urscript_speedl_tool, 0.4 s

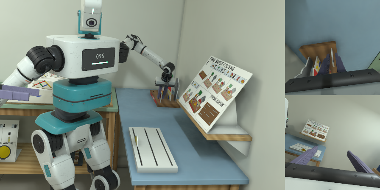R -336 295 855, 99 7 12, 14 -21 -97, 128. L 182 571 1854, -7 88 46, -99 -1 -15, 22. Base. Camera 639, 3 29 96, 100 -9 0

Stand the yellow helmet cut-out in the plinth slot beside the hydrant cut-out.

speedl(in_tool([0.000, 0.000, 0.000, 0.00, 0.00, 0.00]), a=5) # right
rq_move(0) # right
speedl(in_tool([-0.014, 0.001, -0.032, 0.00, 0.00, 0.00]), a=5) # left
rq_move(212) # left
set_base([0.000, 0.000, 0.000])
